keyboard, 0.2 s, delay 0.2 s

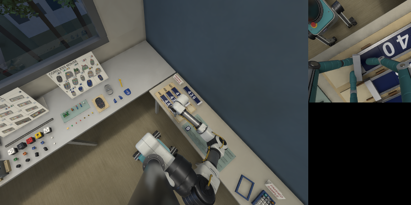R 204 1127 344, 0 100 -1, 41 0 91, 31, tips 0 -21 199, 18 12 199, -23 -4 198. Base. Camera 1145, 0 93 37, 100 0 0

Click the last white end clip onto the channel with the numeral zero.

> d7 r2 s9 z5 thumb 0 -1 0 middle 0 4 0
